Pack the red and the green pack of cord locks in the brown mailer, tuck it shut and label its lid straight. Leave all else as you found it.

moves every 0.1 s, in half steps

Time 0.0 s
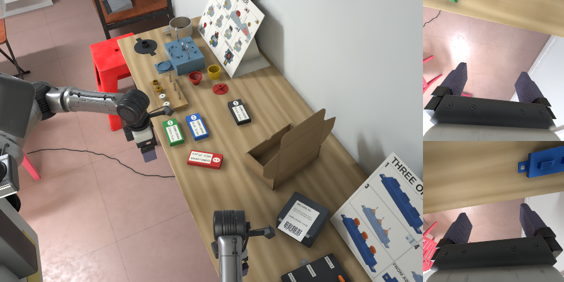C549 R500751360500600500538500408094e492713279 L435734445500600500538500408094e357697465

hold
B505500500
B516500500
B531500500
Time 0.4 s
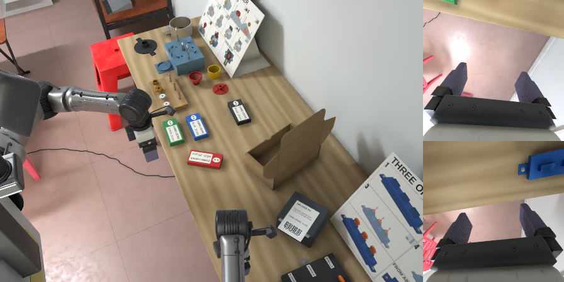C549 R502752361500600500538500408094e495713280 L438734446500600500538500408094e359697466

B546500500
B556500500
B559500500
B557500500
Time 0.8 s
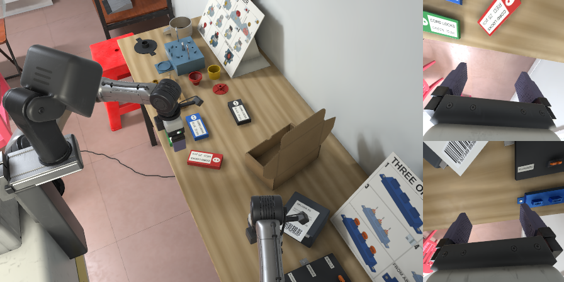C549 R525751370500600500538500408094e514713288 L460734455500600500538500408094e379697474

B551500500
B539500499
B524500499
B509500500
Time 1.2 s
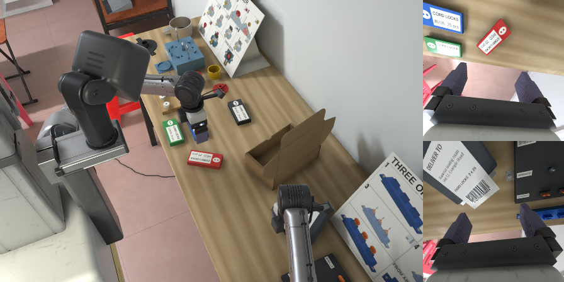C549 R539751376500600500538500407094e530713294 L475733461500600500538500408094e395697480

hold
hold
hold
hold
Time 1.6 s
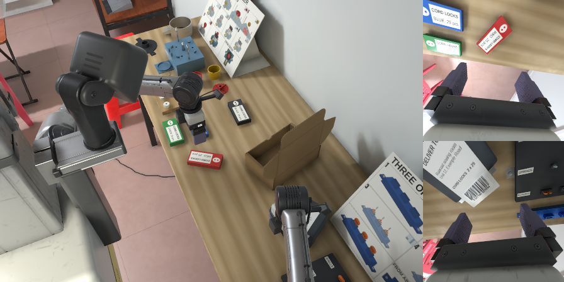C549 R538751375500600500538500408094e530713294 L473734460500600500538500408094e395697480

hold
hold
L500506500500504500474
L503516503500510500500
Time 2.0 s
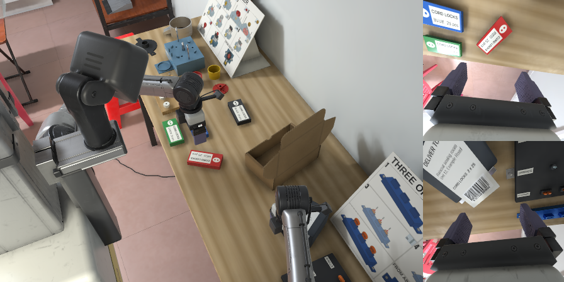C549 R538751376500600500538500408094e530713294 L473734460500600500537500407094e395697480

L506530504500522500500
L508544506500530500500
L510552505500536500500
L510554505500538500500
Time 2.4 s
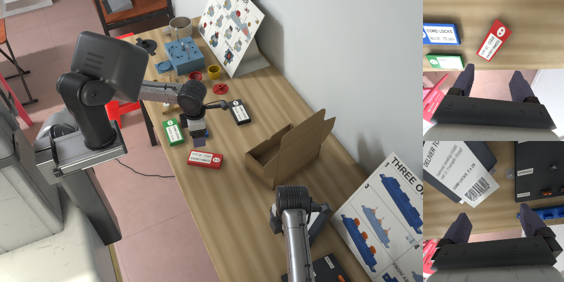C549 R538751376500600500538500408094e530713294 L475744462500600500515500401068e396700480

L511554507500538500500
L511556507500538500500
L511558507500538500500
L510558505500534500500
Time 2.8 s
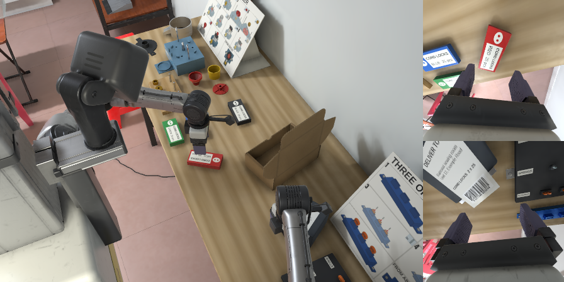C549 R538751376500600500538500408094e530713294 L478756463499600500487500401068e397704478

L508546506501526497500
L505532502501518497500
L501516502
L500504500500502500500
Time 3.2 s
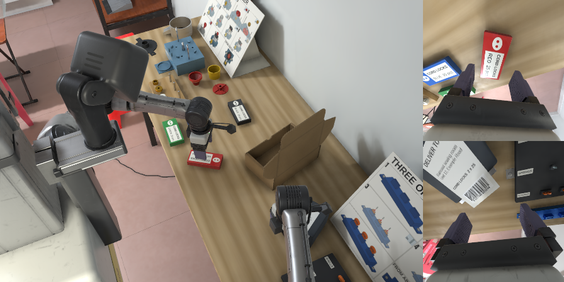C549 R538751376500600500538500408094e530713294 L478762464500600500477500403068e398707477

hold
hold
L500510500
L500522500
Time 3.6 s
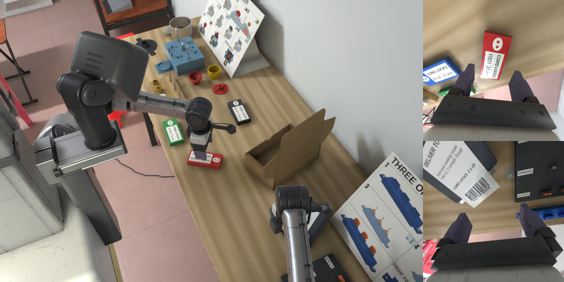C549 R538751376500600500538500408094e530713294 L479762464500600500477500403068e398707477

L500540500
L500552500
L500556500500502500500
L498550501
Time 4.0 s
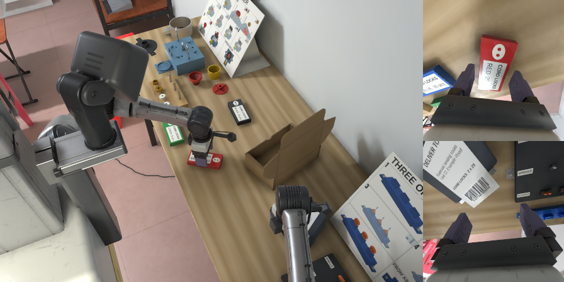C549 R538751375500600500538500408094e530713294 L479773464500600500476500403068e399711475

L500536500500500500500
L500524500
L500512500
hold
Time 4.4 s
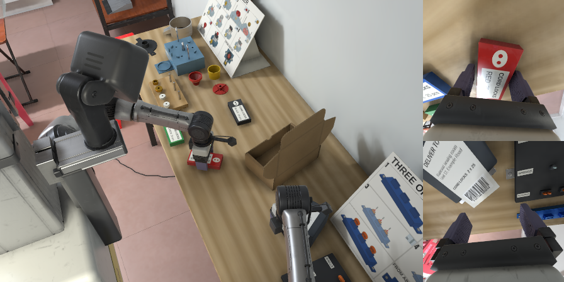C549 R538751376500600500538500408094e530713294 L478777464500600500476500403068e399714474

hold
L500500500500500500460
L500500500500500500460
L500500500500500500460
L500500500500500500460
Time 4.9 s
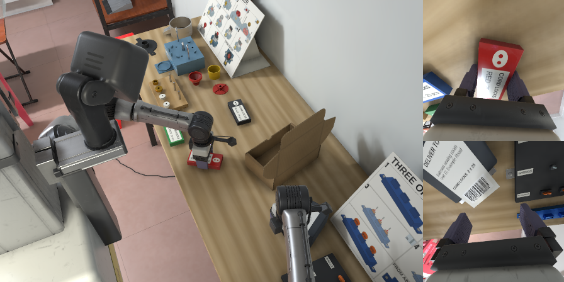C549 R538751376500600500538500408094e530713294 L478777464500600500476500403056e399714474

L500500500500500500460
L500500500500500500490
L500498500500500500490
L500490500500500500490
L500478500
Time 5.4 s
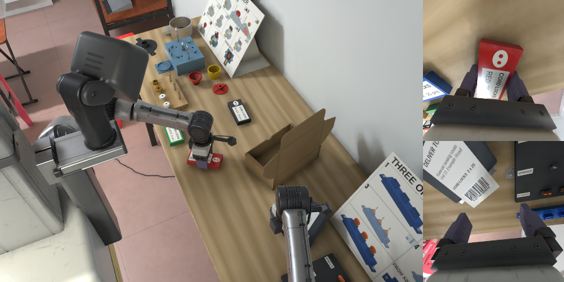C549 R538751375500600500538500408094e530713294 L478777464500600500476500403055e399713474

L501458502
L503442501
L515432501500494500500
L532436499500488500500
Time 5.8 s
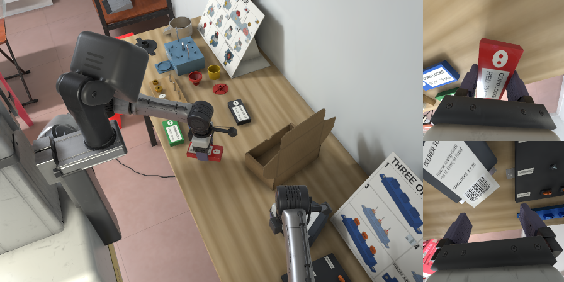C549 R538751376500600500538500408094e530713294 L480764464500600500479500402055e399710476

L558446496500480500500
L582456496500472500500
L597466497500466500500
L601474498500462500500
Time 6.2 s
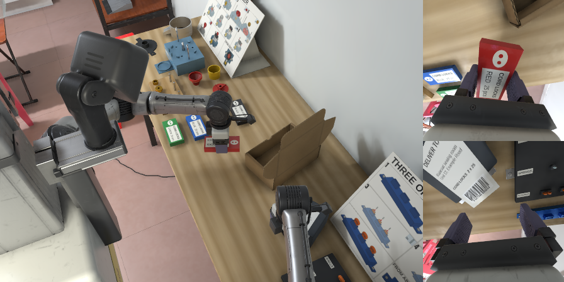C549 R538751375500600500538500408094e530713294 L495756464500600500496500400055e413713474

L600480496500462500500
L602486495500462500500
L602492495502462499500
L603496497502462499500
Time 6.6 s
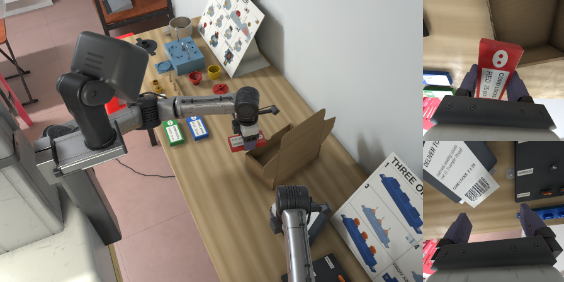C549 R538751376500600500538500408094e530713295 L518753463499600500527500404055e435716467

L603500497502462499500
L601504498502462499500
L599506497501464497500
L592508497501466497500
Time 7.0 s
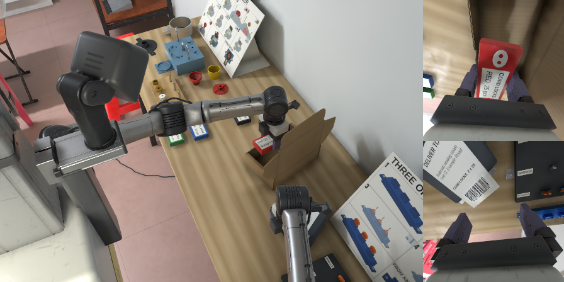C549 R538751376500600500538500408094e530713295 L539754463500600499552500414055e456713456

L570506499502474499500
L547504500502484499500
L522504503501492497500
hold
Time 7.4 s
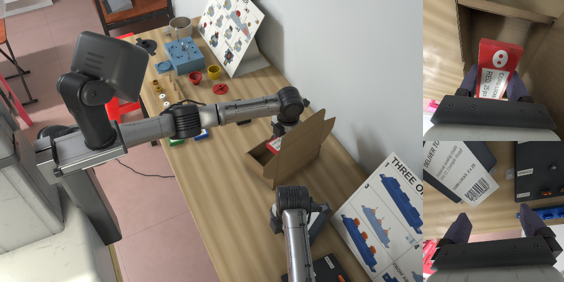C549 R538751376500600500538500408094e530713294 L548755463500600500561500420055e467708448

hold
hold
L500508500
L500520500
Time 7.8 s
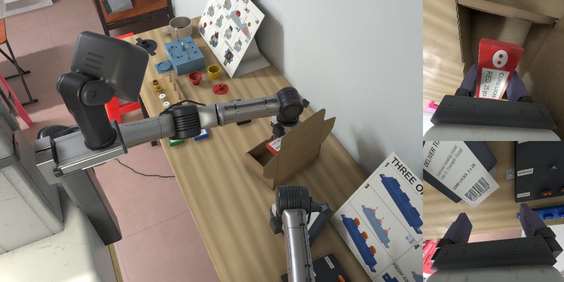C549 R538751376500600500538500408094e530713294 L548755463500600500561500420055e467708448

L498542501
L496560501
L496568499
L497566499500500500500
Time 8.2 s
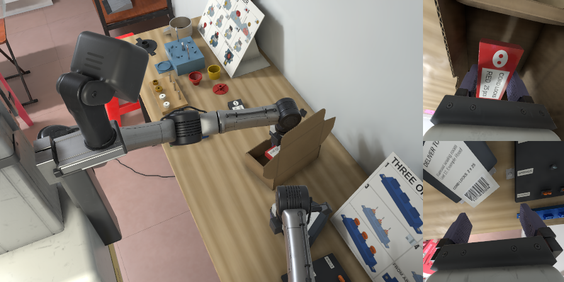C549 R538751375500600500538500408094e530713294 L547768463500600500561500420055e468711444

L498554501
L501542502
L501526502
L500516500
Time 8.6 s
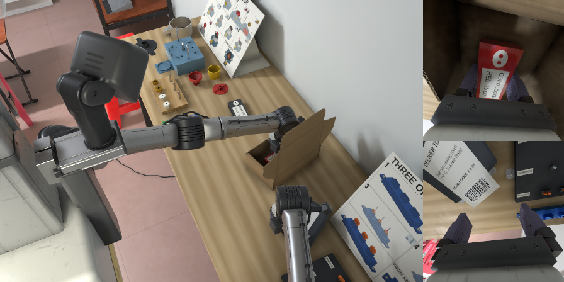C549 R538751375500600500538500408094e530713294 L547776463500600500561500420055e470713441

hold
L500502500
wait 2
L500500500500500500513
hold
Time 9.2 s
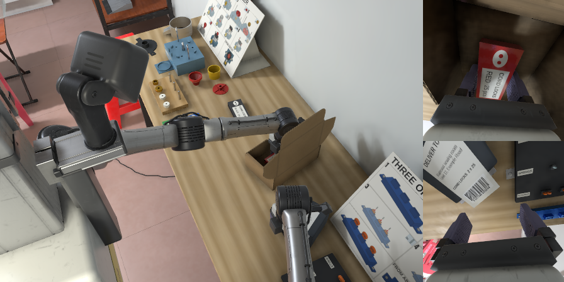C549 R538751376500600500538500408094e530713294 L547777463500600500561500420055e470713440

hold
hold
hold
hold
L500494500
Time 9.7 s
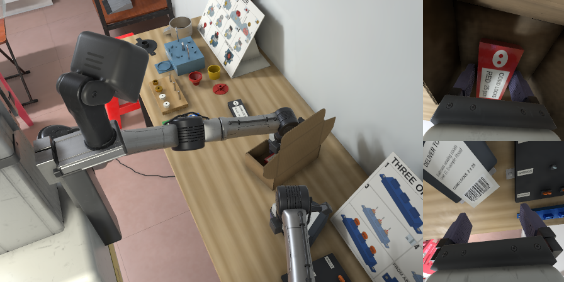C549 R538751376500600500538500408094e530713294 L547777463500600500561500420068e470713440

L500484500
L500466500
L500444500e487486530
L495430504500498500500
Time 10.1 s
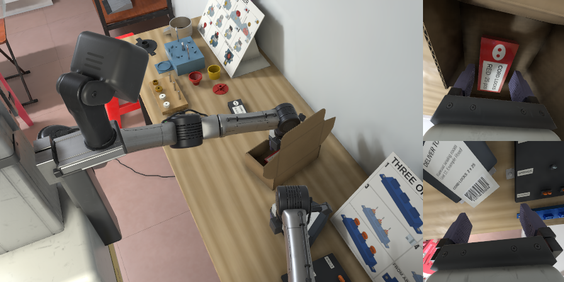C549 R538751375500600500538500408094e530713294 L547770463500600500561500420068e468712444

L484426508500494500500
L461440516498486501500
L434460524498476501500
L414474533500468500500
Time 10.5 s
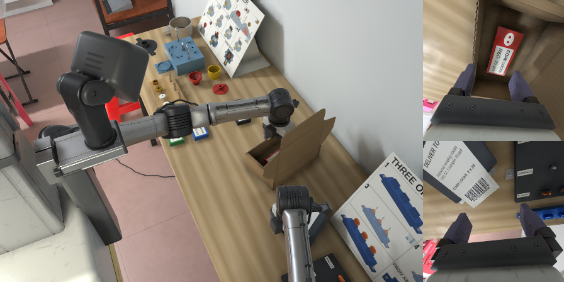C549 R538751375500600500538500408094e530713294 L540757466501600500568500427068e458712454

L403484537501466502500
L397490539499464503500
L397496539498462501500
L397498539500462500500
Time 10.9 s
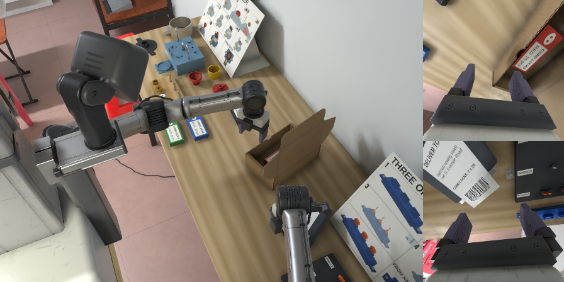C549 R538751376500600500538500408094e530713294 L519754473500600500584500446068e438717464

L397500539500462500500
L397502539498464501500
L397506539498464501500e399490532
L399508538498462501500
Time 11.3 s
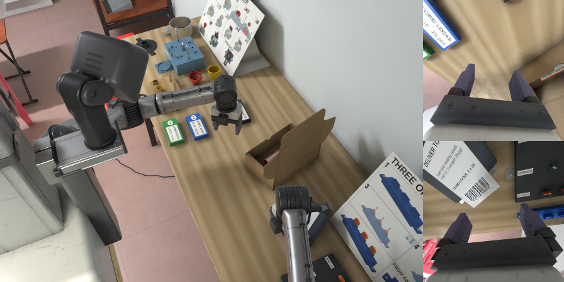C549 R538751375500600500538500408094e530713294 L497755481500600500596500471068e416718471

L399508538500462500500
L399510538501464502500
L401512537501464502500
L401514537498464501500
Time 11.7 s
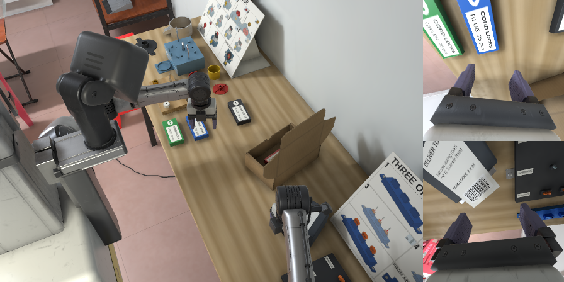C549 R538751375500600500538500408094e530713294 L476757488500600500600500497068e396713474

L399516538500464500500
L401516537500464500500
L405516536500464500500
L420512531500470500500
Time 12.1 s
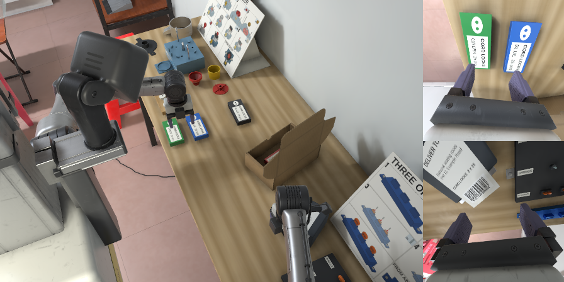C549 R538751376500600500538500408094e530713294 L458760495500600500598500520068e377700476

L442510523500480500500
L469506513500488500500
hold
L498500501
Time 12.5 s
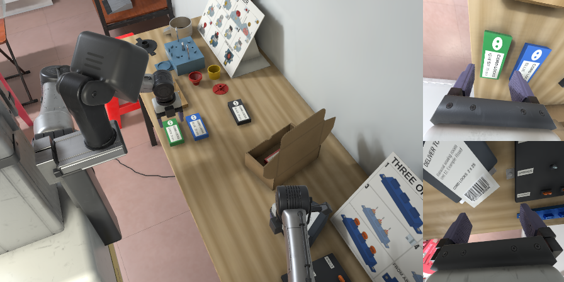C549 R538751376500600500538500408094e530713294 L447761499500600500594499534068e372692477

hold
hold
L499510498
L501522497
